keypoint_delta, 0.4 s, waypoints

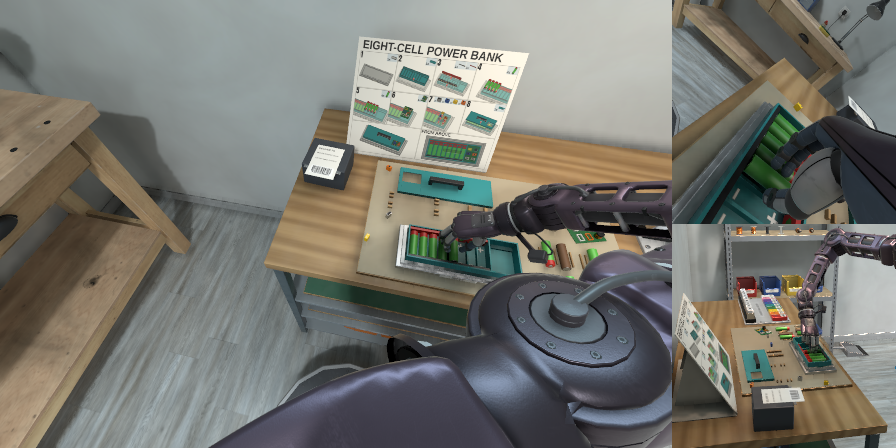R 265 556 302, -4 100 2, -97 -5 24, 19, tips 12 23 105, 20 53 106, 5 54 106, -9 36 47, -18 35 43. Base. Camera 613, 0 84 55, 100 0 0

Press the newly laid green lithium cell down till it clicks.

R502487501520498494511504496t500500500i500501500m500501500r500499503l500499503 B500500500
